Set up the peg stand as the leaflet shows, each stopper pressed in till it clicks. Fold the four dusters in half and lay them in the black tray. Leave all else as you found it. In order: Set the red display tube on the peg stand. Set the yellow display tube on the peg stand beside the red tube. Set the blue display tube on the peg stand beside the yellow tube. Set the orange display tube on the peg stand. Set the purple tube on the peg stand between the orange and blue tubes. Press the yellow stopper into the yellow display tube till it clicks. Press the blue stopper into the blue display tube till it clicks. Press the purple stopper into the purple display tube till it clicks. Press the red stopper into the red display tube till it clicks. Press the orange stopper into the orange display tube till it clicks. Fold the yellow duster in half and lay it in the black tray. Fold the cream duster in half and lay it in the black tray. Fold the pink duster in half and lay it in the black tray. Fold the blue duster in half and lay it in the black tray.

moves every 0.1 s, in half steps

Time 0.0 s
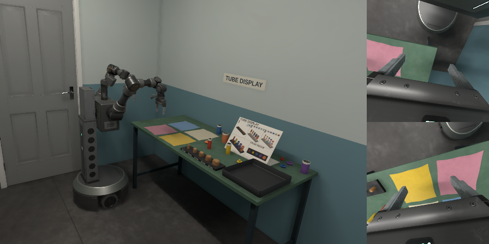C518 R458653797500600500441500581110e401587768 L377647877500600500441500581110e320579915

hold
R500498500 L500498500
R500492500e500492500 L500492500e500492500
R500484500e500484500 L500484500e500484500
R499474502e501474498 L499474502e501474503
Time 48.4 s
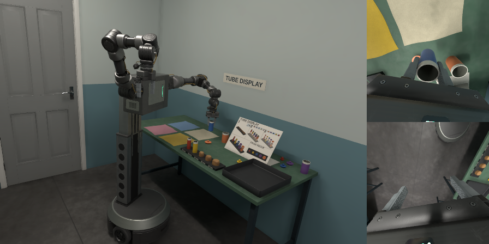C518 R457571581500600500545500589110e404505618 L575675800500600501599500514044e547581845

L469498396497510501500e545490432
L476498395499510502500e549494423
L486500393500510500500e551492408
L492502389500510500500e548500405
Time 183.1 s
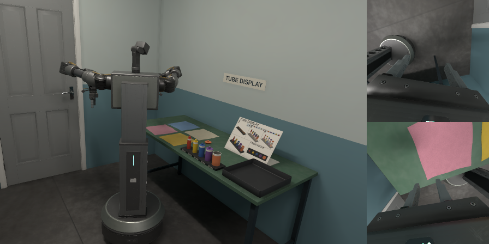C518 R435661861500600500545500410040e489567847 L302656824500600500487500599088e265567782

B500500411
B500500411
B500500410
B500500411
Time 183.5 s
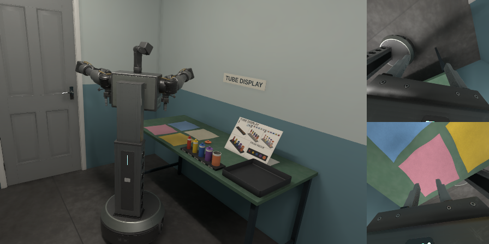C518 R468661851500600500520500402040e517567824 L331656850500600500513500599088e283567818

B500500412
B500500412
B500500414
B500500416
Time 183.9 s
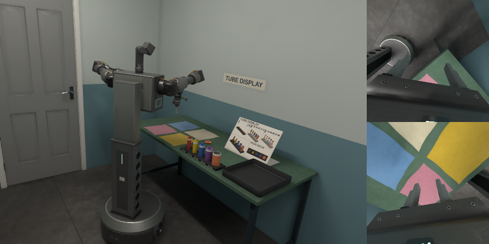C518 R497661834500600500495500400040e537567796 L363656867500600500537500593088e309567848

B500500418
B500500424
B500500427
B500500431
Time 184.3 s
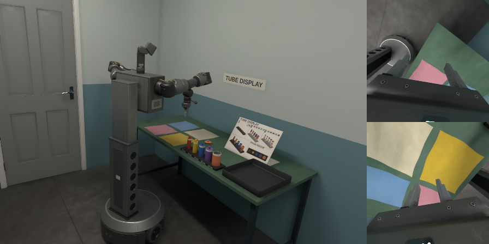C518 R518661813500600500473500404040e549567766 L396656875500600500557500582088e339567869

B500500436
B500500441
L498500499 B500500445
B500500452
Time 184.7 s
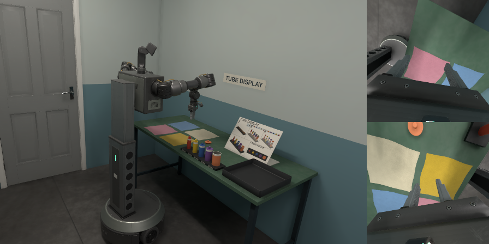C518 R531661793500600500456500410040e553567742 L422656876500600500571500571088e365567880

B500500458
R497498501 B500500464
L497500501 B500500471
B500500477
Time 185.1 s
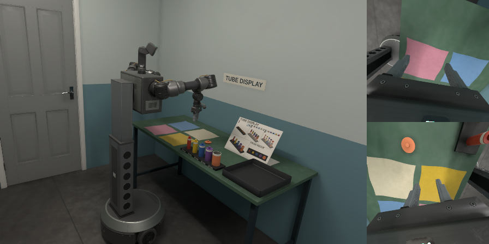C518 R537661782500600500448500415040e554566727 L436656874500600500577500563088e381567884

R499500502 B500500484
R498500504500498500500 L498500499 B500500491
hold
L497500501
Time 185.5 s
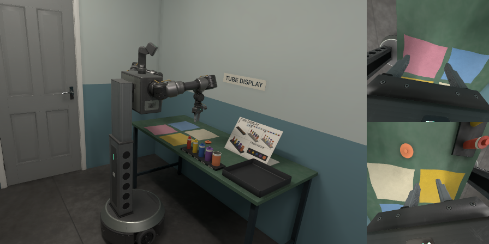C518 R539661777500600500445500417040e554567723 L442656873500600500580500560088e386567885

hold
hold
R501500498
hold
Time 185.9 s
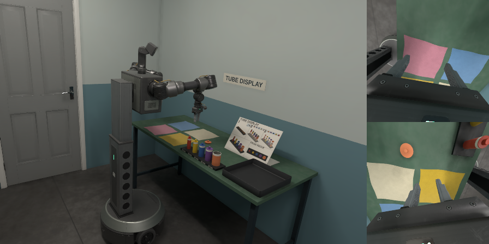C518 R539661777500600500445500416040e554567723 L441656874500600500580500560088e385567885

hold
hold
R508508501
R521516502
R535528504
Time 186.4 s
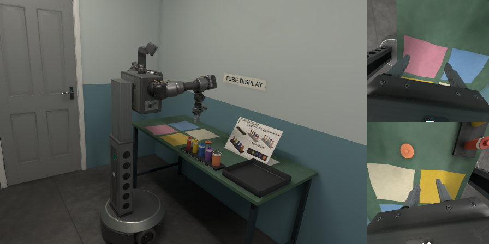C518 R541662777500600500445500416040e554568723 L441656874500600500580500560088e385567885

R546536504
R556546506500498500500
R560548505
R562552506
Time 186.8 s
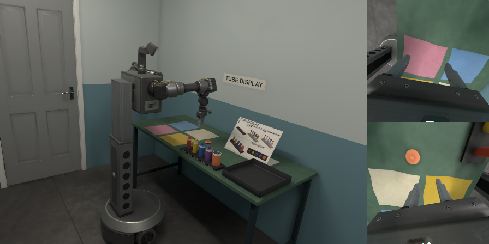C518 R551671778499600500446499416040e554574724 L441656874500600500580500560088e385567885

R562550506501498498500
R564552507
R562550508
R553554507
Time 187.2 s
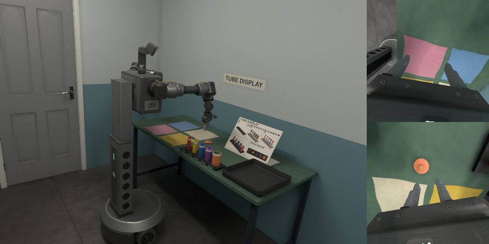C518 R563681780500600500447500416040e554581727 L441656874500600500580500560088e385567885

R541554506
R527554502
R514550502
R504546500
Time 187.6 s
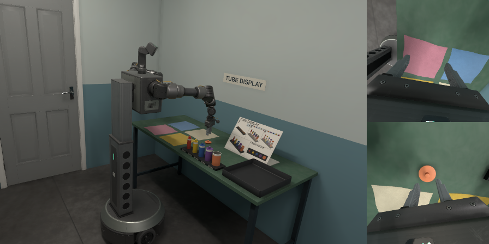C518 R569691780500600500447500415040e551590731 L441656874500600500580500560088e385567885

R502538501
R500528500
R498522499
R500512500
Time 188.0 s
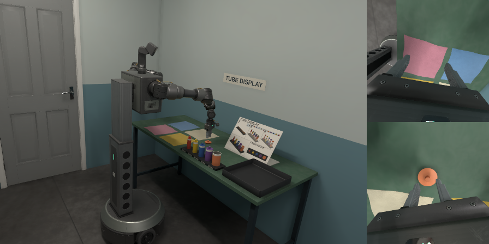C518 R569697780500600500447500415040e550594732 L441656874500600500580500560088e385567885

hold
hold
hold
R499504497
R499512497500498500500
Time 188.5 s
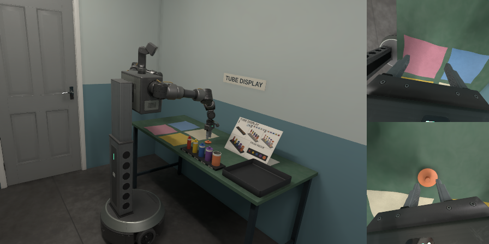C518 R569699780500600500447500415040e550595732 L441656874500600500580500560088e385567885

R497520497
R499526497
R499528497e493514506
R501526498
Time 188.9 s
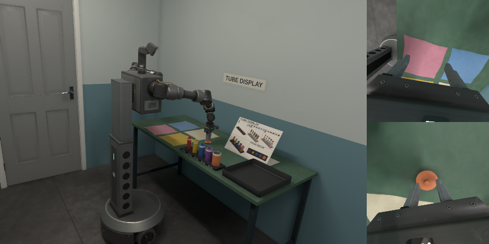C518 R569704780500600500447500415040e549598733 L441656874500600500580500560088e385567885

R498522499
R500518500
R500514500
R500508500
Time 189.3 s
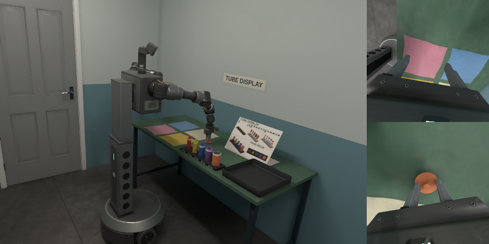C518 R569707780500600500447500415040e548601734 L441656874500600500580500560088e385567885

R500504500
hold
hold
R500500500500500500492
hold
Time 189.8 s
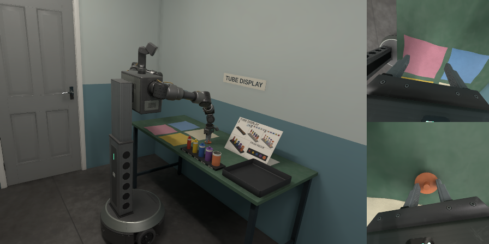C518 R569707780500600500447500415035e548601734 L441656874500600500580500560088e385567885

R500500500500500500492
R501500498500500500492
hold
hold
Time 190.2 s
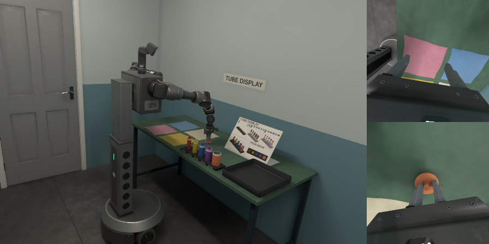C518 R569707780500600500447500415024e548601734 L441656874500600500580500560088e385567885

R498500499500500500492
hold
R500500500500500500493
hold
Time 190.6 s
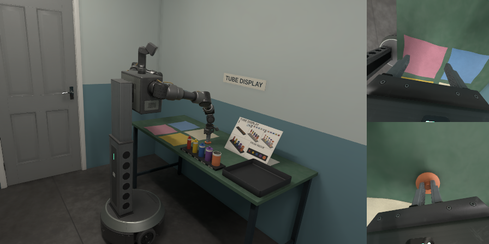C518 R569707780500600500447500415014e548601734 L441656874500600500580500560088e385567885

hold
hold
R500486500500500500494
R500470500
R500450500
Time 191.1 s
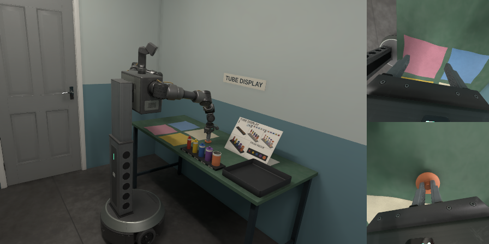C518 R569705780500600500447500415014e549599733 L441656874500600500580500560088e385567885

R499436497
R501424492
R505418483499502502500
R511428461499504502500
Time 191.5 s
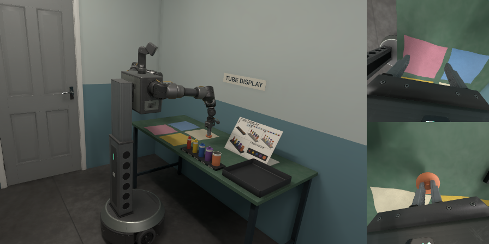C518 R570689778500600500447500415014e553589729 L441656874500600500580500560088e385567885

R517444442
R524466419500504500500
R528476406500506500500
R529482397
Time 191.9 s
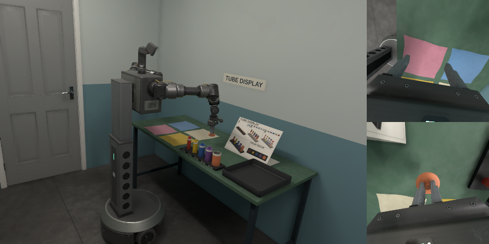C518 R574682762500600500444500417014e559582713 L441656874500600500580500560088e385567885

R528482399499506502500
R528482399499506502500
R530482400500506500500
R530482400500506500500
